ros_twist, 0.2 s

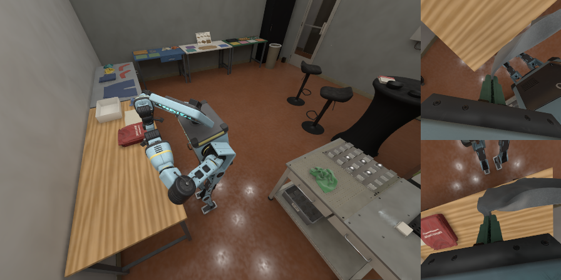R 320 -121 445, -1 0 -100, 10 99 0, 3. L 320 123 443, 1 0 -100, -82 -57 -1, 2. Base. Camera 292 735 1187, -30 -62 -72, -90 44 0

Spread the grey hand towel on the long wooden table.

right_twist: {linear: {x: 0.000, y: 0.000, z: 0.000}, angular: {x: 0.00, y: 0.00, z: 0.00}}
right_gripper: {position: 0.005}
left_twist: {linear: {x: 0.000, y: 0.000, z: 0.000}, angular: {x: 0.00, y: 0.00, z: 0.00}}
left_gripper: {position: 0.000}
cmd_vel: {linear: {x: -0.001, y: 0.021}, angular: {z: 0.00}}
